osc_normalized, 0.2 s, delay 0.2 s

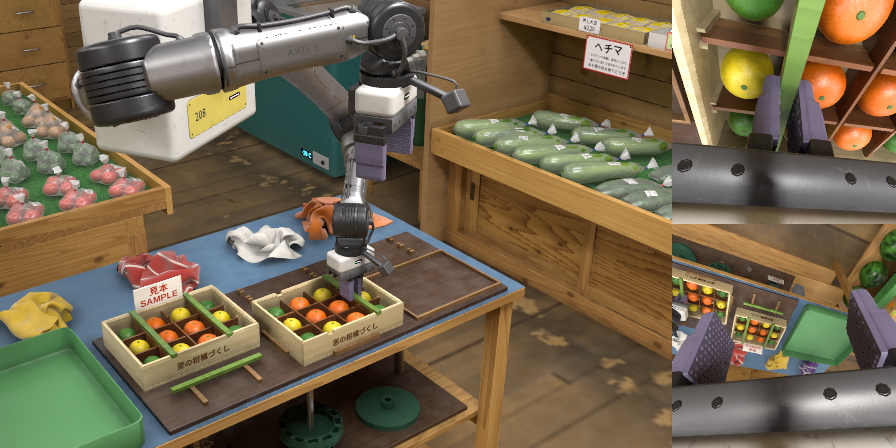R 537 -313 608, 0 0 -100, 0 -100 0, 94. L 281 184 74, 0 0 -100, -50 -87 0, 11. Base. Camera 901 -1306 1019, -36 82 -44, 92 40 0

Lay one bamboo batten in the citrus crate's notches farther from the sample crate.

[0.000, 0.000, 0.000, 0.000, 0.000, 0.000, -1.00, 0.000, 0.000, 0.000, 0.000, 0.000, 0.000, 0.54, 0.000, 0.000, 0.000]
